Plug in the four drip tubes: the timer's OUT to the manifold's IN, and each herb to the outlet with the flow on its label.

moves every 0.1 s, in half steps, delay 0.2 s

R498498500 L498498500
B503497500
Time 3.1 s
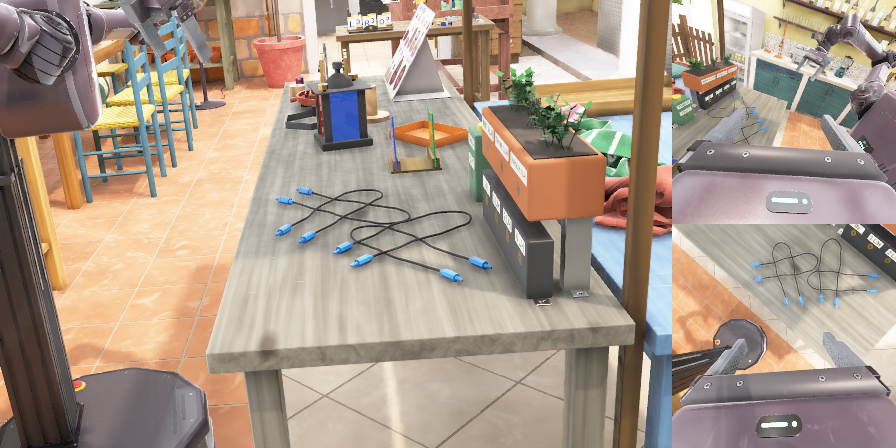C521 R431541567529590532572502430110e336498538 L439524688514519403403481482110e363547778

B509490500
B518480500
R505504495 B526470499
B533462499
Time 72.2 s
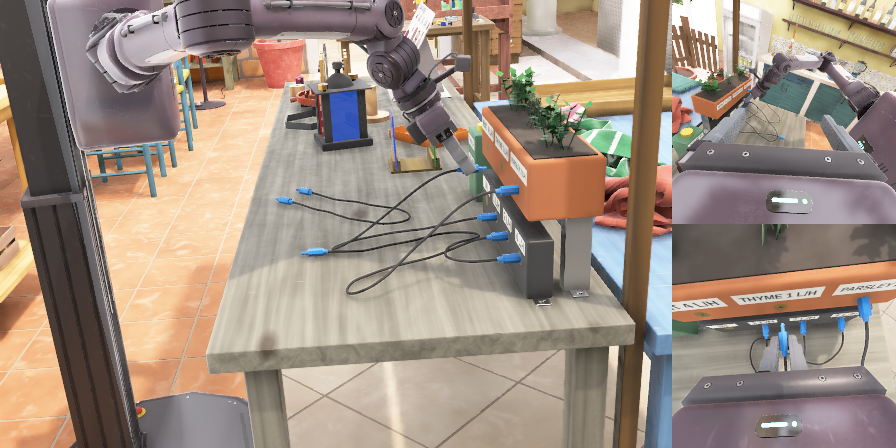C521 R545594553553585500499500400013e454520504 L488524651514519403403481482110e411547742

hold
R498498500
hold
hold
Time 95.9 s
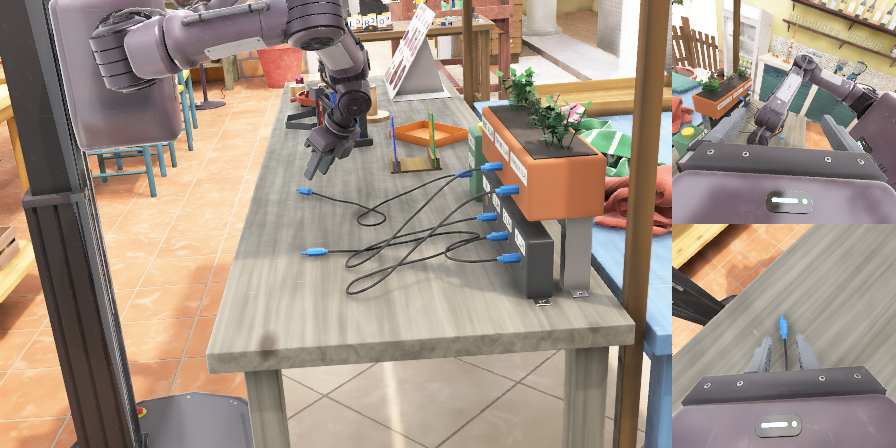C521 R476620646457582538566500575034e484527554 L488524652514519403403481482110e411547742

hold
R498498498
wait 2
R496500499
R493510503
R488520508
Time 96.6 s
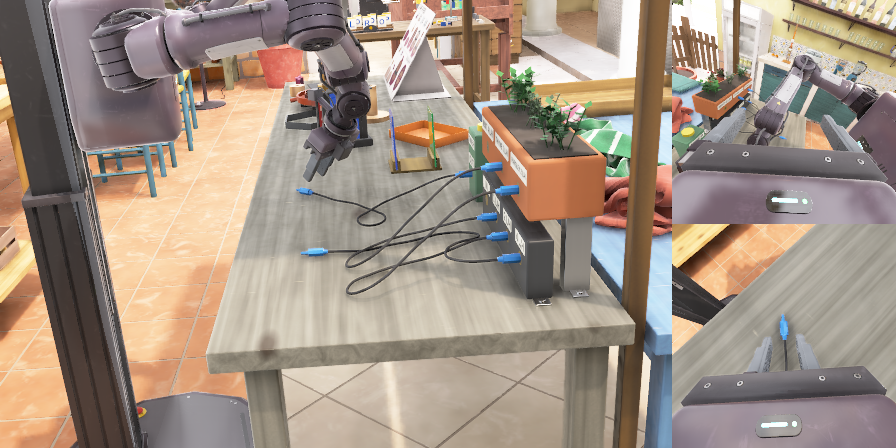C521 R476620647457582538566500575034e484527554 L488524652514519403403481482110e411547742

R484526509
R482528511500498500500
R484526509
R484524507
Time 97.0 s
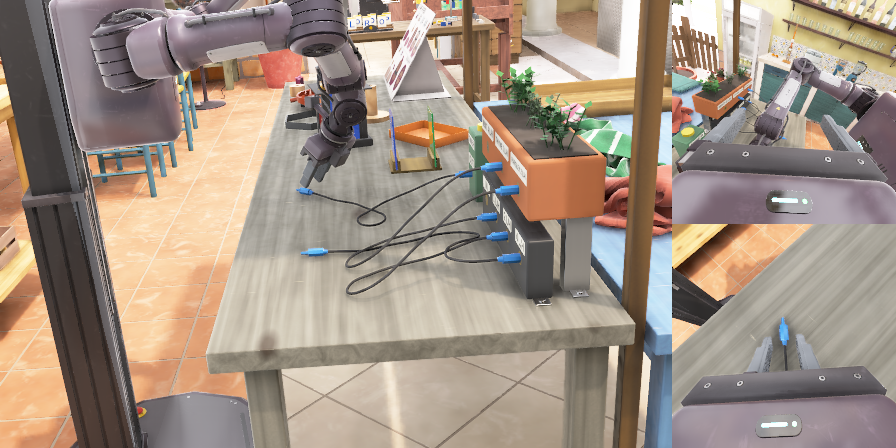C521 R473626649457582537565500576034e484531557 L488524652514519403403481482110e411547742

R489518506
R491512505
R494506501
hold
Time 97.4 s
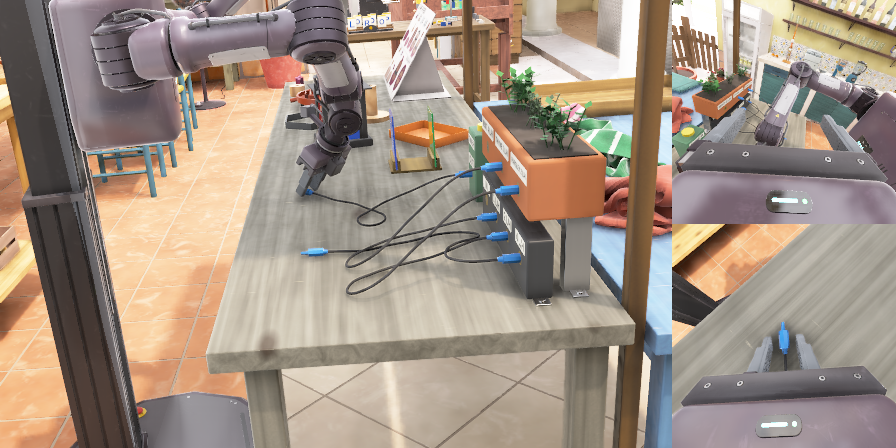C521 R471630651457582537565500576034e485534560 L488524652514519403403481482110e411547742

hold
hold
hold
R500498498500500500466
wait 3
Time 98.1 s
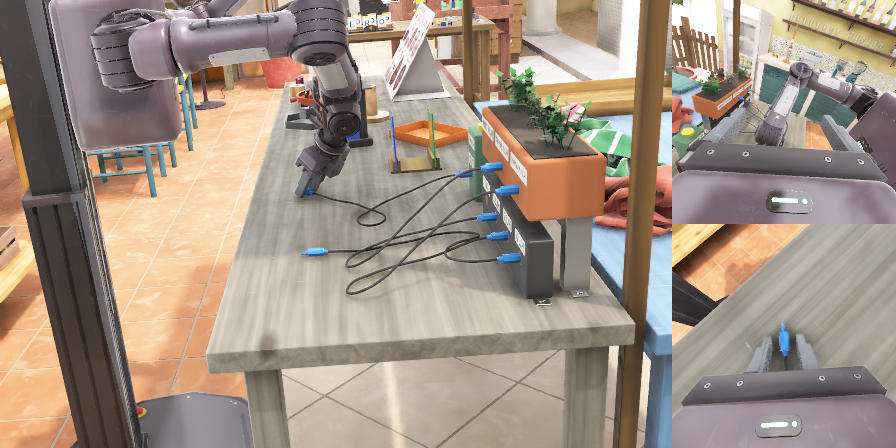C521 R471631651457582537565500576034e485534560 L488524652514519403403481482110e411547742

hold
hold
hold
hold
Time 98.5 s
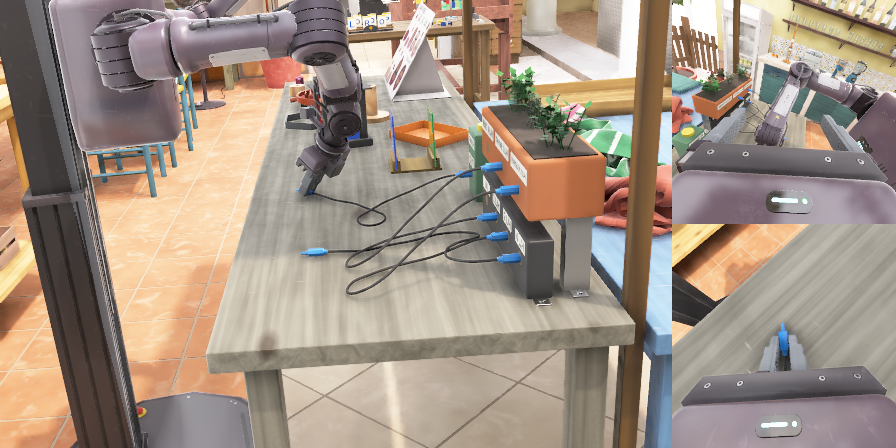C521 R471631651457582537565500576013e485534560 L488524652514519403403481482110e411547742

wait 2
R498478498500506500500
R501456494498512498500
R508452487497520495500
R516458480497528495500
R525468472494534497500
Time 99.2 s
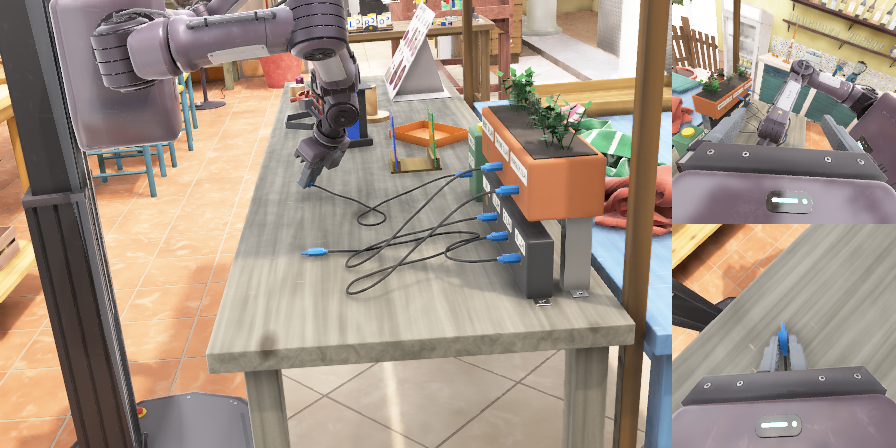C521 R472623650462583540572500570013e484530555 L488524652514519403403481482110e411547742

R531478465494536497500
R533486463494536497500
R535492462492536497500
R535496462492536497500
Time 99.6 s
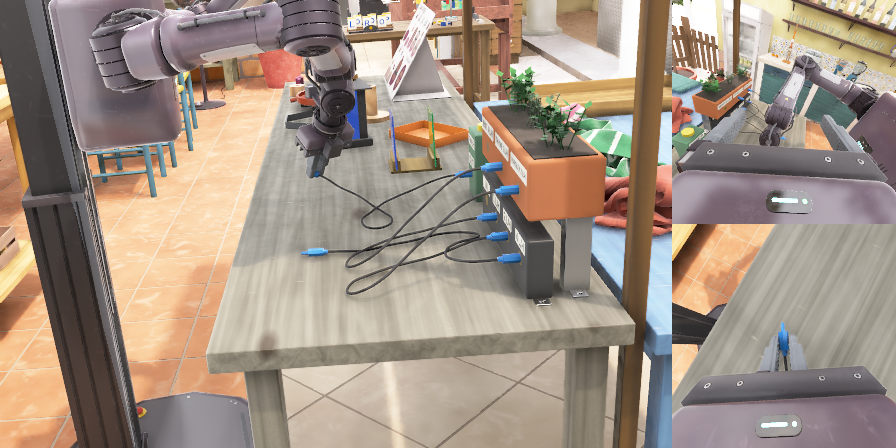C521 R478618643475586545588500548013e482528544 L488524652514519403403481482110e411547742

R535498462494536497500
R538500460494536497500
R538500460494536497500
R535498462494538499500
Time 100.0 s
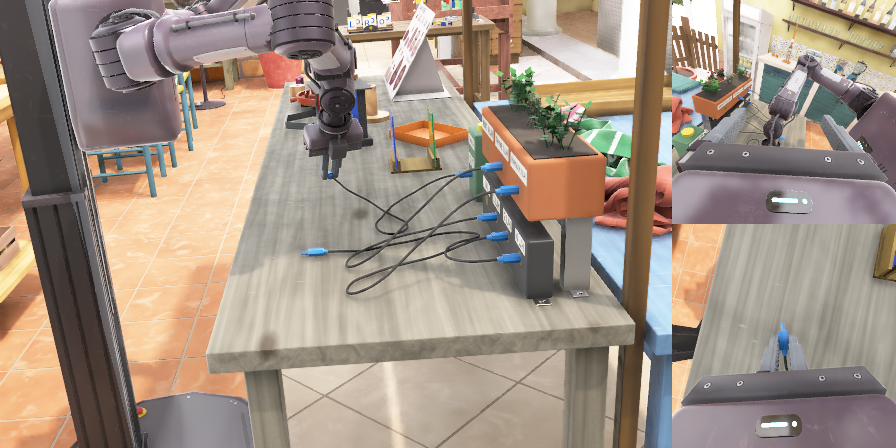C521 R487618635490589545598500522013e479528535 L488524652514519403403481482110e411547742

R535498462496538499500
R535498462496536499500e489494480
R535500462496536499500
R535498462498536500500
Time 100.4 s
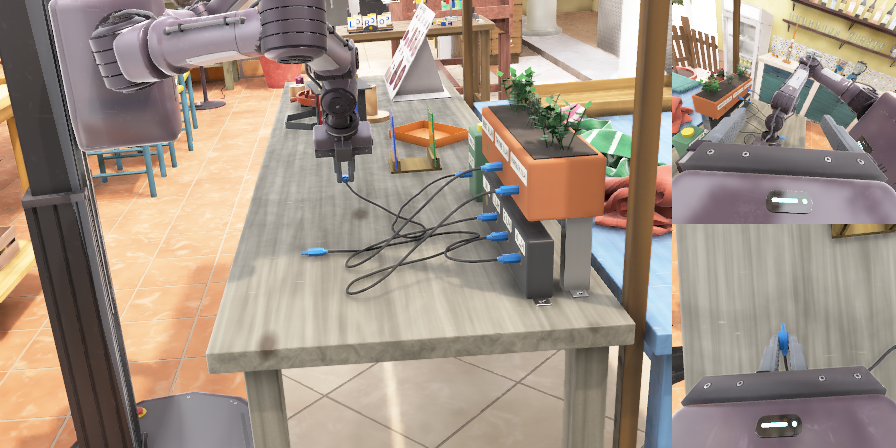C521 R495618627503590543600500493013e477528529 L488524652514519403403481482110e411548742

R535500462498536500500
R535500462498538500500
R535498462500538500500
R537498462502536498500
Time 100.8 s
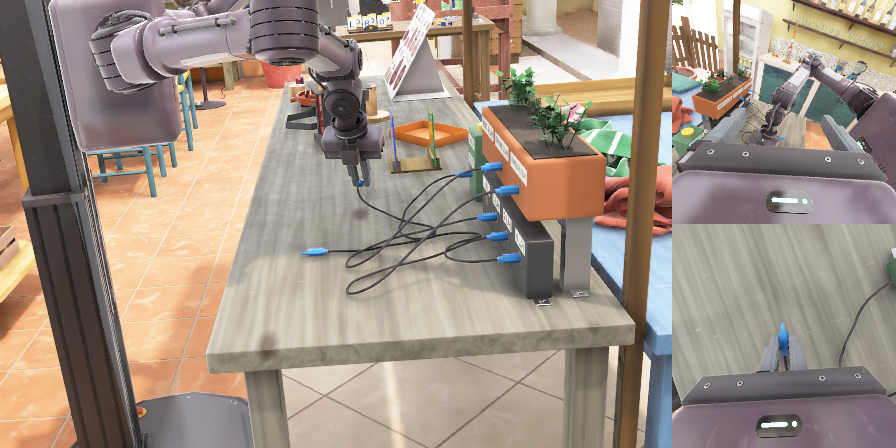C521 R502618620513591540595500469013e475528525 L488524652514519403403481482110e411548742

R537498462502536498500
R535498462500538498500
R535500462500538498500
R535500462503536496500
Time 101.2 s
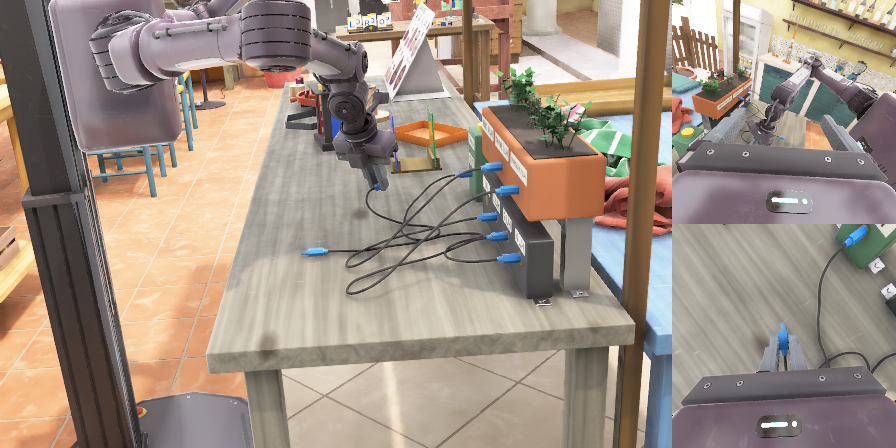C521 R511618611525590536582500443013e472529520 L488524652514519403403481482110e411548742

R535498462503536496500
R535498462503536496500e495500493
R535500462503536494500e497500495
R537498462503536494500e498502498
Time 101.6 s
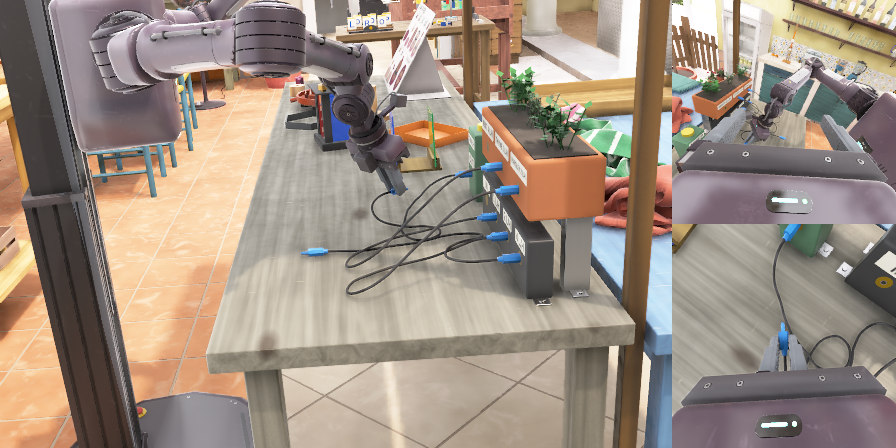C521 R520618602537589528561500421013e470530517 L488524652514519403403481482110e411548742

R537498464503536494500e500504500
R538500466503536492500e503502505
R540500468503536492500e510504512
R542500471501536492500
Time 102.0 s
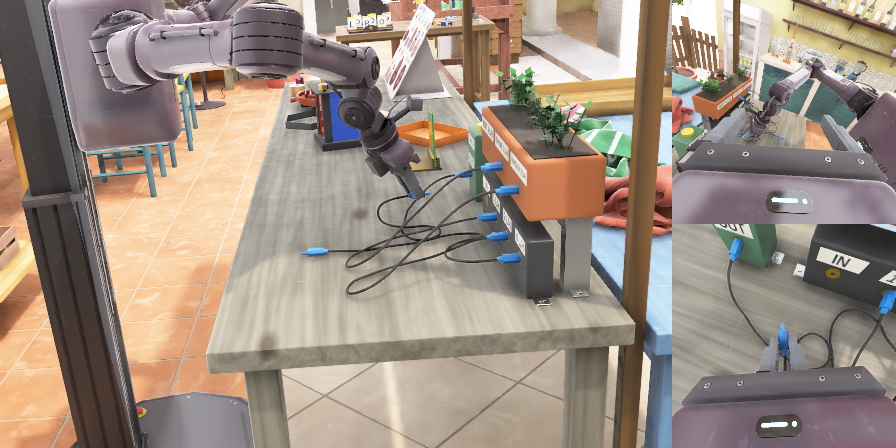C521 R528618594547586518536500407013e469531516 L488524652514519403403481482110e411547742

R543502473501536492500
R540502481501532492500
R539502488501528494500
R538504492499520496500
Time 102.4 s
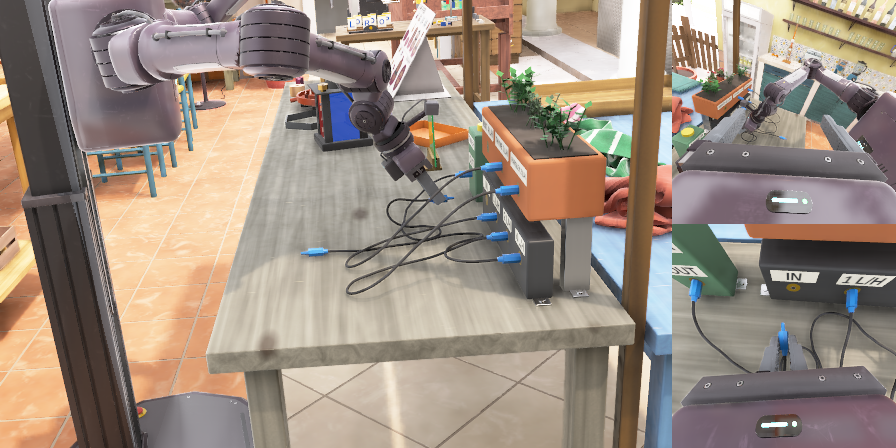C521 R538619588555583506510500401013e472532520 L488524652514519403403481482110e411547742

R535504496499512496500
R519502497500506498500
R504498499
hold
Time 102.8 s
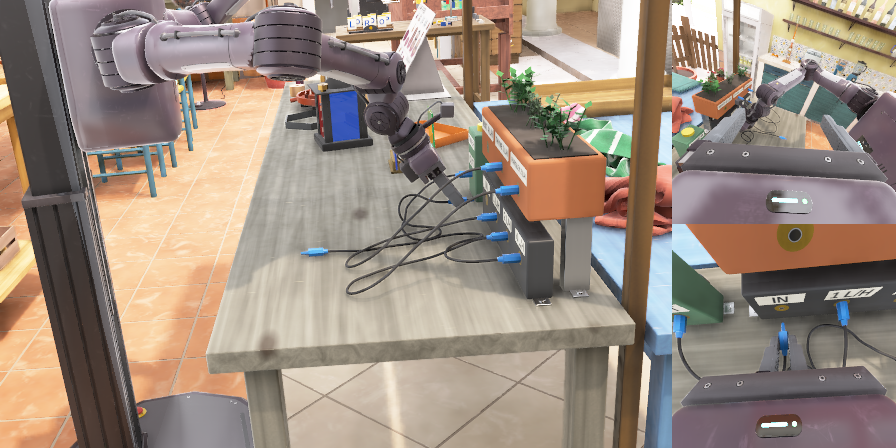C521 R545620587557582500499500400013e475534525 L488524652514519403403481482110e411547742

hold
hold
hold
hold
hold
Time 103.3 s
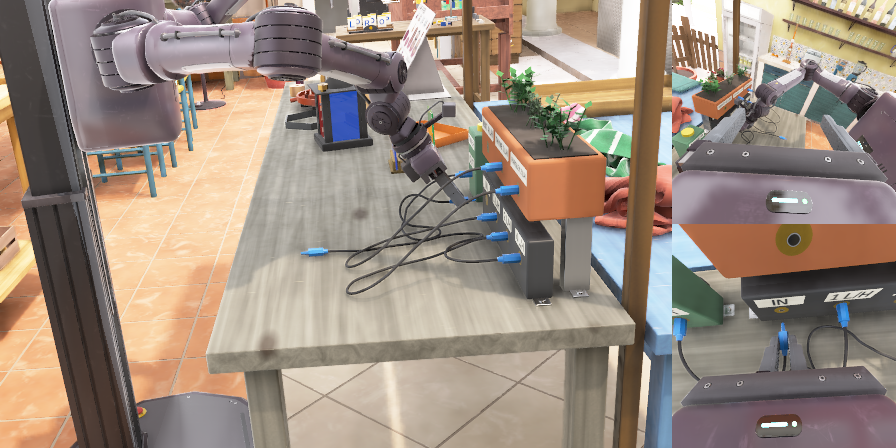C521 R545620587557582500499500400013e475533525 L488524652514519403403481482110e411547742

R508500499
R518500499
R520500500
R518498499
R516498499
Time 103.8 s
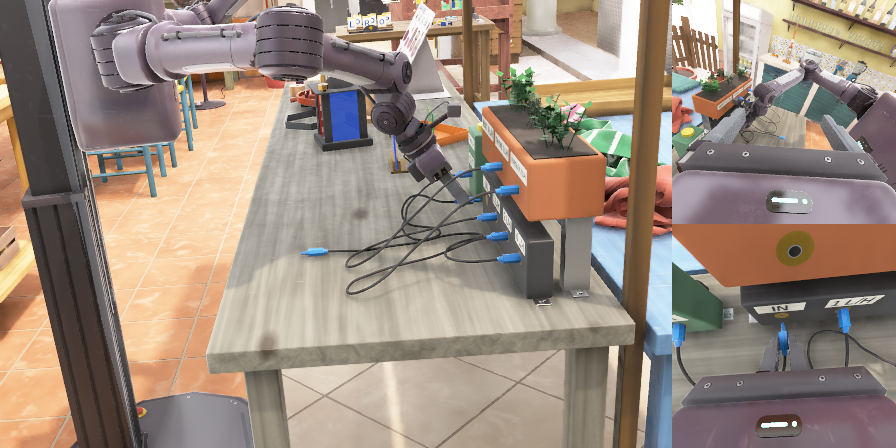C521 R549620587557582500499500400013e476534526 L488524652514519403403481482110e411547742

R514498498
R518498499
R527496499
R535494498
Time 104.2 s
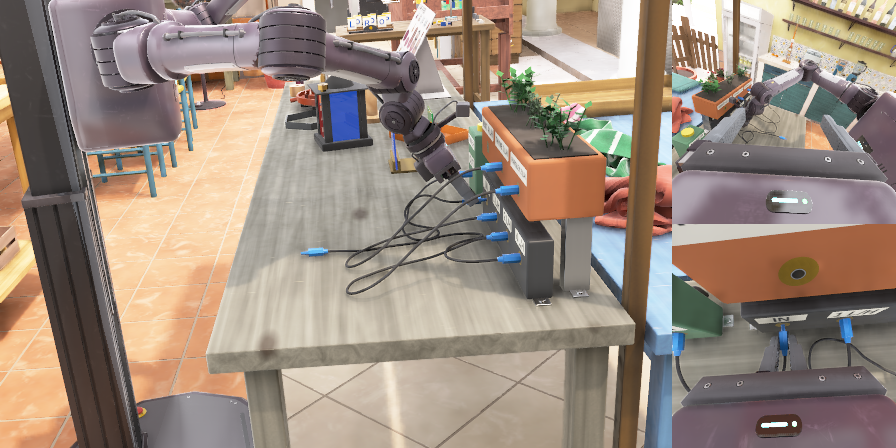C521 R551620587556583500500500400013e476534527 L488524652514519403403482482110e411547742

R539492499
R539492499
hold
hold
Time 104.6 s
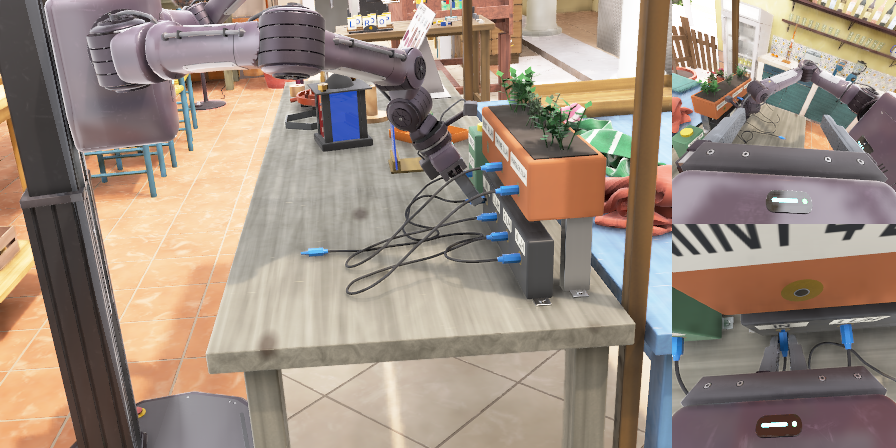C521 R553620587553585499500499400013e478534530 L486524652514519403403482482110e411547742

hold
hold
R533490498
R537490498
